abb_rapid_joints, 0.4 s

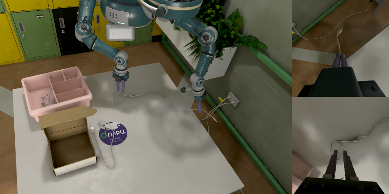R joints 61 -9 -111 78 -117 71 -85, 214 69 818, 0 0 -100, -5 100 0, 18. L joints 48 82 -121 84 -130 28 -38, 108 526 778, -6 31 -95, 98 19 0, 3. Torso joints 633. Camera 1058 471 1762, -66 -19 -72, -38 92 10
T_ROB_R: MoveAbsJ [60.5,-9.2,-110.9,78.2,-116.9,70.7,-85.5], vmax, fine, tool0;
T_ROB_R: g_MoveTo 17.9;
T_ROB_L: MoveAbsJ [48.0,81.8,-120.6,83.8,-129.5,28.1,-37.8], vmax, fine, tool0;
T_ROB_L: g_MoveTo 2.9;
Set_torso [632.7];

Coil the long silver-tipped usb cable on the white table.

T_ROB_R: MoveAbsJ [54.2,-6.5,-103.1,78.5,-124.5,76.5,-39.2], vmax, fine, tool0;
T_ROB_L: MoveAbsJ [47.8,81.5,-120.7,83.5,-129.6,27.9,-37.6], vmax, fine, tool0;
T_ROB_L: g_MoveTo 0.0;
Set_torso [633.8];
